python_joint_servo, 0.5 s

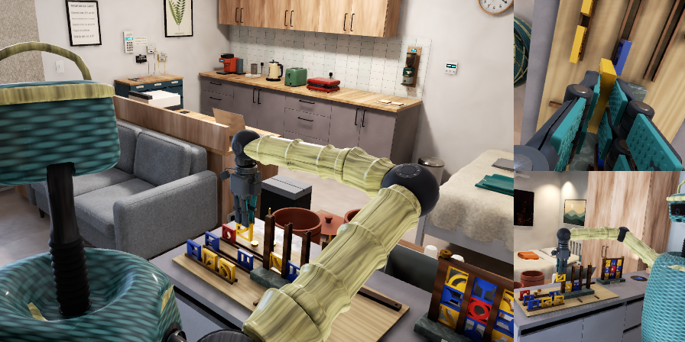R joints 117 39 72 102 110 86 3, 735 -133 217, 1 0 -100, 82 -57 0, 11. Torso joints 689. Base. Camera -429 -320 821, 93 12 -36, 15 -99 4
arm.servo_j([2.049, 0.685, 1.263, 1.773, 1.924, 1.503, 0.056])
arm.gripper.move(0.011)
torso.move(0.689)
base.move(0.000, 0.000, 0.000)

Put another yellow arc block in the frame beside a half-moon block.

arm.servo_j([2.147, 0.867, 1.282, 1.878, 1.971, 1.619, -0.006])
arm.gripper.move(0.000)
